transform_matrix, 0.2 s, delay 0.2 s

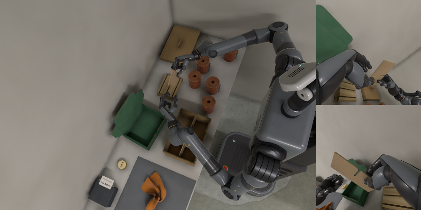R 588 -144 259, 6 93 -37, 100 -3 8, 0, tips 16 38 123, 24 52 125, 6 52 124, -14 43 56. L 558 0 278, 4 -100 2, -100 -4 -6, 26, tips 17 -25 123, 25 -68 125, 6 -68 125, -13 -40 66. Base. Camera 255 445 1468, 27 -29 -92, -91 -39 -14
right matrix: -0.062 0.996 0.059 0.588 0.378 -0.031 0.925 -0.144 0.924 0.079 -0.374 0.259; gripper: 0.000; thumb: 0.016 0.038 0.123; index: 0.024 0.052 0.125; middle: 0.006 0.052 0.124; ring: -0.014 0.043 0.056
left matrix: -0.057 -0.998 0.035 0.558 0.019 -0.036 -0.999 0.000 0.998 -0.056 0.021 0.278; gripper: 0.026; thumb: 0.017 -0.025 0.123; index: 0.025 -0.068 0.125; middle: 0.006 -0.068 0.125; ring: -0.013 -0.040 0.066
base: 0.000 0.000 0.000

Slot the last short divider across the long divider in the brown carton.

right matrix: -0.062 0.997 0.054 0.571 0.092 -0.048 0.995 -0.130 0.994 0.067 -0.089 0.273; thumb: 0.022 0.070 0.107; index: 0.022 0.033 0.116; middle: 0.006 0.038 0.117; ring: -0.013 0.043 0.056
left matrix: -0.057 -0.998 0.035 0.558 0.019 -0.036 -0.999 0.000 0.998 -0.057 0.021 0.278; index: 0.025 -0.069 0.125; ring: -0.013 -0.041 0.066
